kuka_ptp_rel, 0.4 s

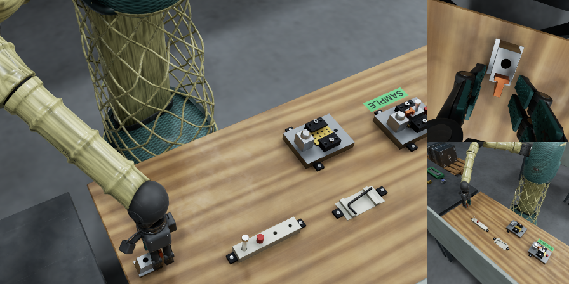R joints 107 49 41 81 -71 -57 -57, 818 -483 50, 1 0 -100, -98 20 -1, 45. Torso joints 763. Base. Camera 1290 -682 1123, -48 38 -79, 62 79 0

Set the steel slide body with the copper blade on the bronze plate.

PTP_REL {A1 0.39, A2 0.02, A3 -0.07, A4 0.19, A5 0.07, A6 -0.25, A7 0.08}
GRIP(44.4)
